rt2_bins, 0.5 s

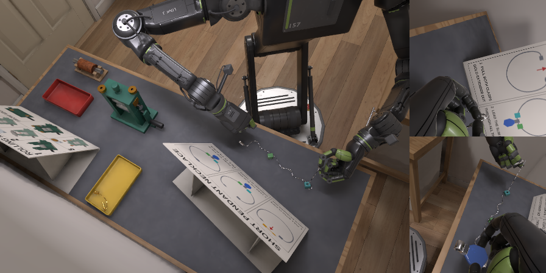R 300 -243 930, -23 11 -97, 67 74 -8, 12, tips 17 28 107, 18 64 107, 7 45 63, -10 43 56, -22 42 51. L 506 -54 974, -8 -100 -4, -81 4 58, 0, tips 17 -38 106, 19 -52 108, 7 -45 62, -10 -43 56, -22 -42 51. Base. Camera 778 -302 1871, -43 -7 -90, 10 99 -12

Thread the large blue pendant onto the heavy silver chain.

0 146 145 122 128 128 85 255 128 128 128 128 128 128 128 128 128 128 128 128 128 128 128 128 128 128 128 128 128 255 128 128 129 128 128 128 128 128 128 128 128 128 128 128 128 128 128 128
